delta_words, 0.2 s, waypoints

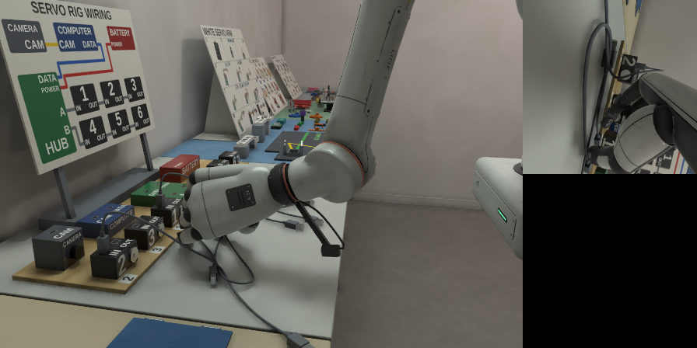R -108 319 745, -43 50 75, -86 0 -50, 20, tips 30 27 177, 30 85 178, 8 53 98, -14 52 85, -30 52 80. Base. Camera 344, 0 28 96, 100 -1 0

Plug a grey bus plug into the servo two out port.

R right 0 tipnear 1 close 9t498509500i500500500m500499501r500499501l502499501 B500500500
